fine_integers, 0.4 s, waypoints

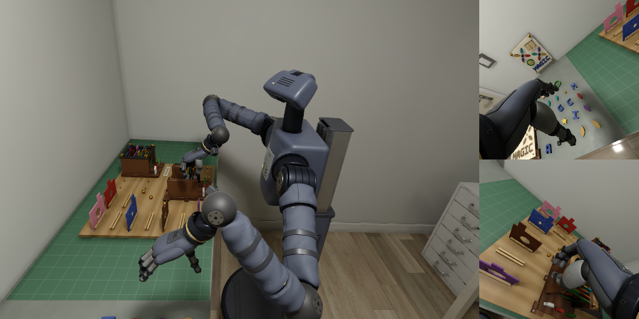R 423 -64 186, 5 -1 -100, 100 1 5, 15, tips 15 32 124, 24 62 125, 6 62 125, -10 40 66, -21 40 59. L 407 455 246, 0 0 -100, -100 0 0, 96, tips 15 12 123, 21 -106 124, 4 -106 125, -13 -107 122, -28 -104 102. Base. Camera 306 902 784, -7 -88 -46, -100 4 7
42312,-6426,18569,21838,21962,479,1463,1450,3220,12438,2393,6180,12546,646,6186,12522,-1012,3995,6613,-2131,3952,5916,40703,45504,24568,-22213,22211,10,9600,1503,1197,12309,2111,-10565,12424,396,-10618,12530,-1256,-10691,12154,-2814,-10438,10221,0,0,0

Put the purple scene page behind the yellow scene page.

38540,3763,16060,21954,22055,459,1433,1447,3208,12440,2391,6186,12545,629,6133,12522,-1022,4010,6559,-2169,3952,5848,40686,45496,24562,-22217,22216,0,9600,1503,1197,12309,2111,-10565,12424,396,-10618,12530,-1256,-10691,12154,-2815,-10438,10221,-5,0,-2
